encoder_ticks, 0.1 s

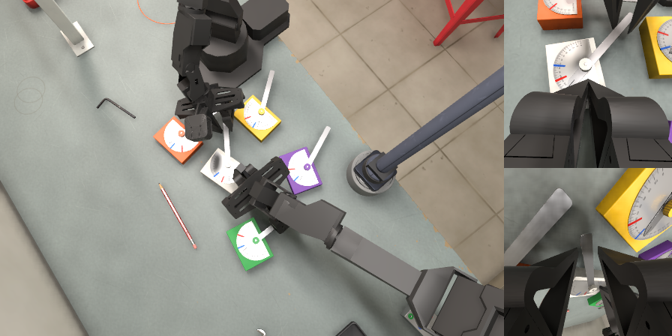R joints 32 -19 157 41 37 -51, 191 -295 827, -3 44 -90, -77 56 30, 24. L joints 73 51 54 14 38 155, 234 -193 832, 4 -62 -78, -100 -2 -3, 0. Camera 313 -50 1607, -14 -17 -98, -77 64 0
2409,1833,3830,2518,2464,1463,24,2875,2632,2660,2212,2480,3809,0

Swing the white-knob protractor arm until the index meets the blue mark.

2409,1834,3830,2520,2464,1461,19,2875,2632,2660,2212,2480,3809,0
